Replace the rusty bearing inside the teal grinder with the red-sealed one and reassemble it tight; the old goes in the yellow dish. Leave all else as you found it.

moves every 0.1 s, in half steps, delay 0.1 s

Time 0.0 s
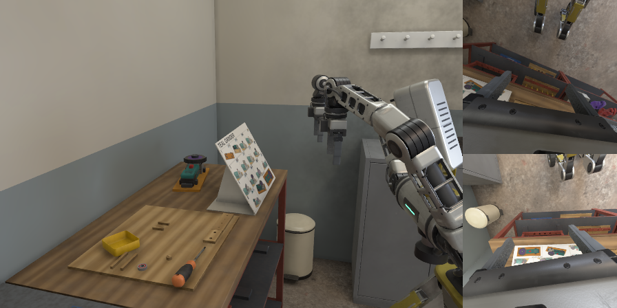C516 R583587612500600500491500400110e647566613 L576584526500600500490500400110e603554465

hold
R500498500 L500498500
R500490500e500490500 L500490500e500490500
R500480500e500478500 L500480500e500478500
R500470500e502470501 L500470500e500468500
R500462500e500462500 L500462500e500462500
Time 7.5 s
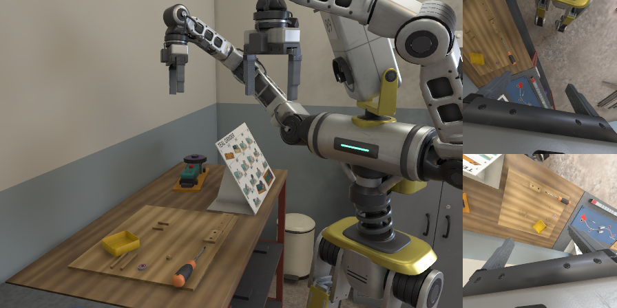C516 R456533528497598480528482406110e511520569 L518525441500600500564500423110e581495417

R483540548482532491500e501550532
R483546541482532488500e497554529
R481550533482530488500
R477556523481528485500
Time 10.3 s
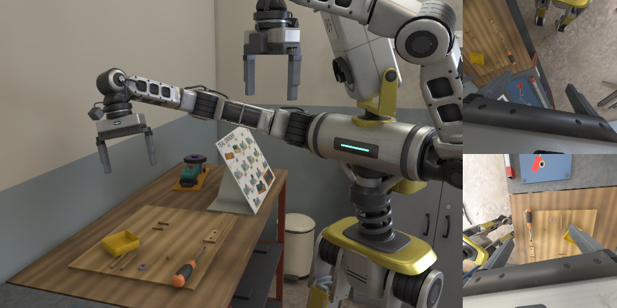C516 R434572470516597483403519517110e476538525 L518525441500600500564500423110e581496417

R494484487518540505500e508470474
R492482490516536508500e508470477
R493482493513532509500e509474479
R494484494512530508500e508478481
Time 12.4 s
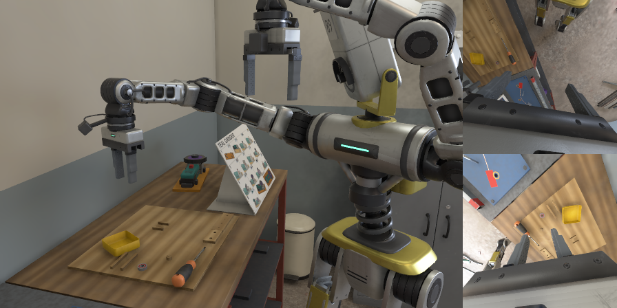C516 R432585468500600500424500565045e477536525 L518525441500600500564500423110e581496417

R506616516e494534527
R507614514
R507614514
R506612513
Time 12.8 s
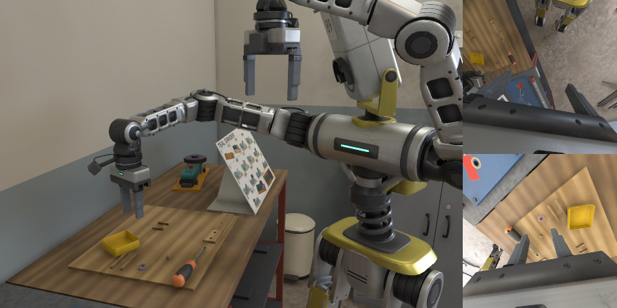C516 R434607471500600500424500565045e476541529 L518525441500600500564500423110e581496417

R507602512
R505586511
R503564509
R503544507
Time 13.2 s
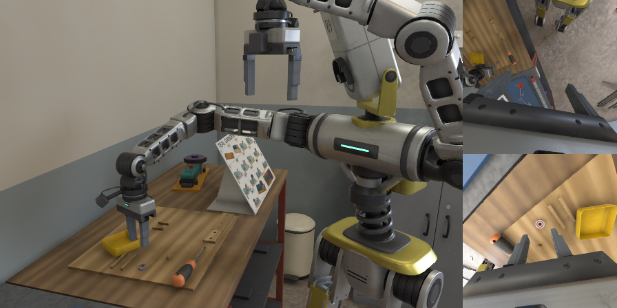C516 R435628474500600500424500565045e475550530 L518525441500600500564500423110e581496417

R501522503
R502508501
hold
hold
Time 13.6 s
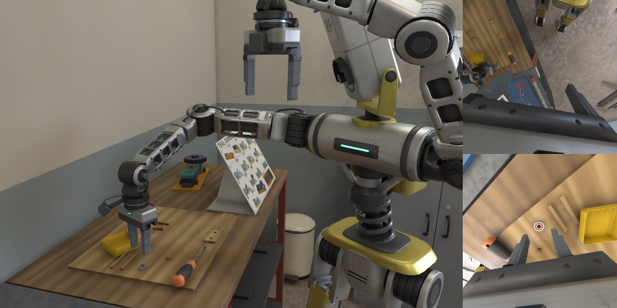C516 R435632474500600500424500565045e474553530 L518525441500600500564500423110e581496417

R498516499
R499534497
R501548498
R501552498
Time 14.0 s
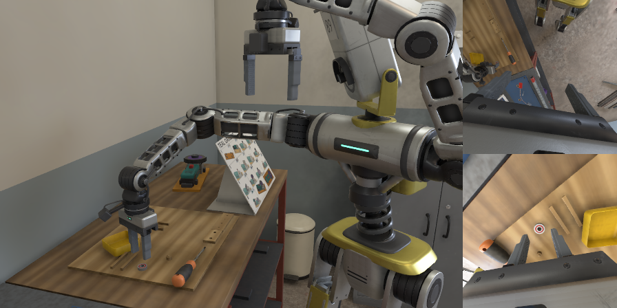C516 R435638474500600500424500565045e474555528 L518525441500600500564500423110e581496417

R501546498e498512484
R500532500
R500516500
hold
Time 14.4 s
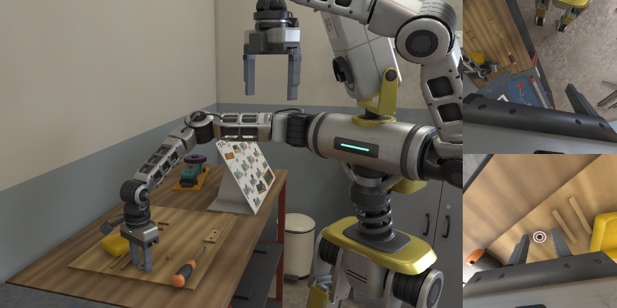C516 R435646474500600500424500565045e473558526 L518525441500600500564500423110e581495417

hold
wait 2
R500500500500500500460
R500500500500500500460
R500500500500500500460
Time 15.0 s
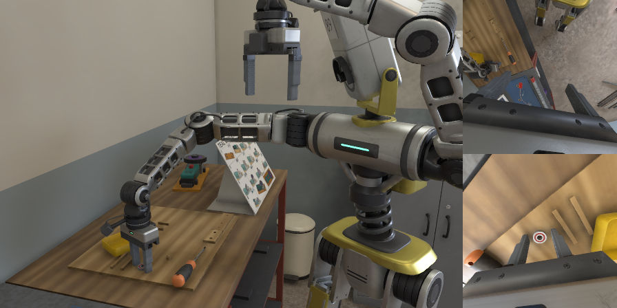C516 R435646474500600500424500565026e473558526 L518525441500600500564500423110e581495417

hold
R500498500
R500482500
R500462500
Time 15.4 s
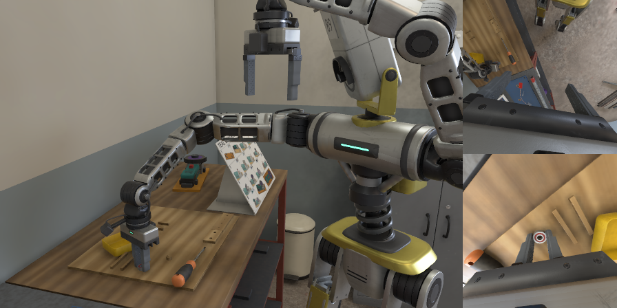C516 R435644474500600500424500565025e474557526 L518525441500600500564500423110e581495417

R502438504
R504416508
R506398516
R511386524
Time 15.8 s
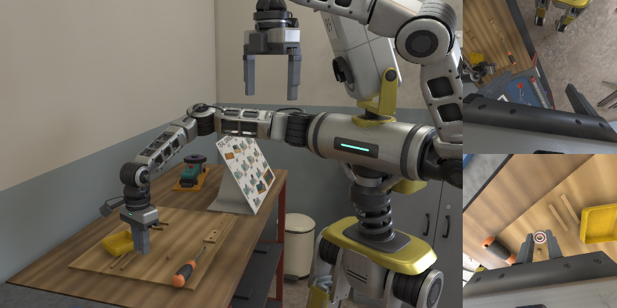C516 R436630475500600500424500565025e474552530 L518525441500600500564500423110e581495417

R514382530
R516382534
R516384534e523464541
R516384534
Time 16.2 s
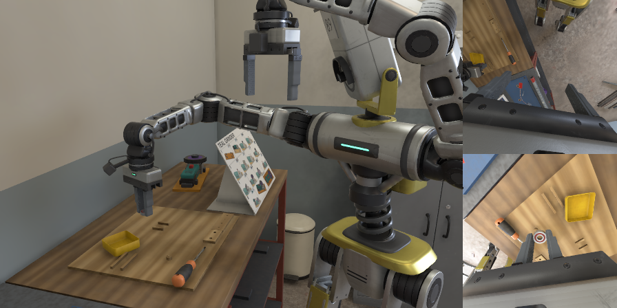C516 R439601483499600499424500565025e479543543 L518525441500600500564500423110e581495417

R515382536
R516384534
R515394532
R513408528
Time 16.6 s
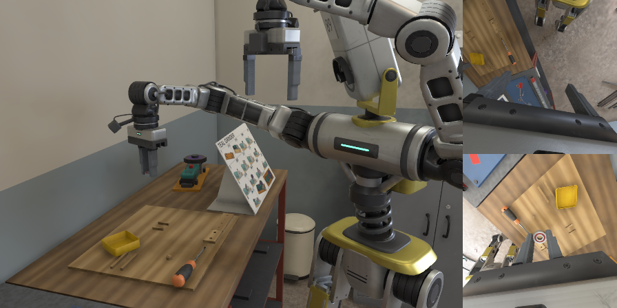C516 R443577490500600499424500565025e483537548 L518525441500600500564500423110e581495417

R508430520
R506452513e507480500
R503476507502500501500
hold
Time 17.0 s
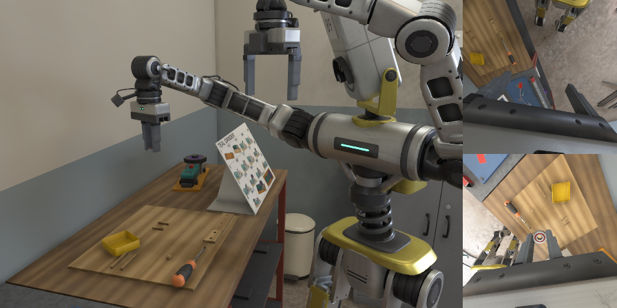C516 R444566493500600500424500565025e485534548 L518525441500600500564500423110e581495417

hold
hold
B500500496
B500500486
B500500472
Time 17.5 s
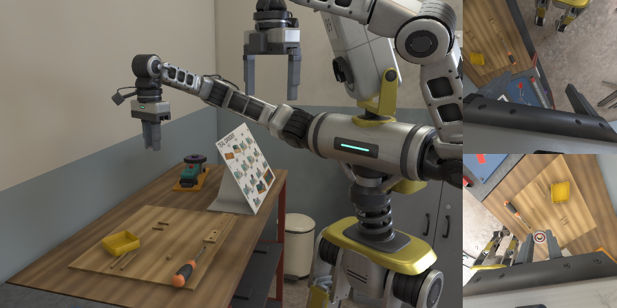C516 R444566494499600500425499566025e486534550 L518525441500600500564500423110e580495417

R499500504 B500500458
L499500504 B500500446
B500500436
R501500503 B500500430
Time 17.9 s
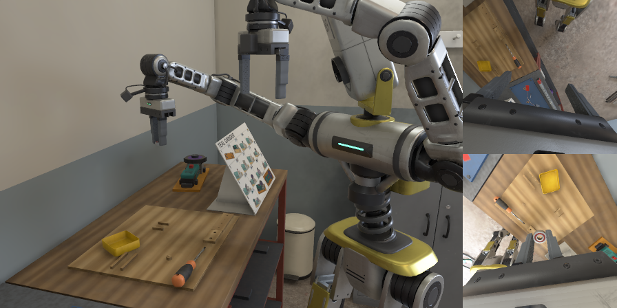C516 R447566515499600500434499575025e498534566 L513525452500600500552500415110e570495420

B500500427
B500500428
L500500500 B500500432
B500500439
